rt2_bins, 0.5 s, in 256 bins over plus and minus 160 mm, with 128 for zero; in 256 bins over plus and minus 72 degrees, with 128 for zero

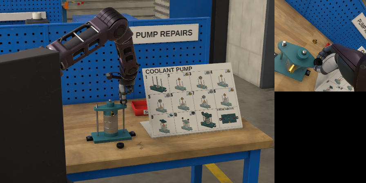R 189 -659 160, 1 0 -100, 79 -61 0, 22, tips 13 22 104, 20 56 105, 4 56 105, -9 36 47, -18 35 43. Base. Camera -1010 488 712, 67 -68 -30, -72 -70 0

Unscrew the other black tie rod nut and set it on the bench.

0 128 128 128 128 128 192 191 128 113 133 130 137 131 127 136 131 128 128 128 128 128 128 128 128 128
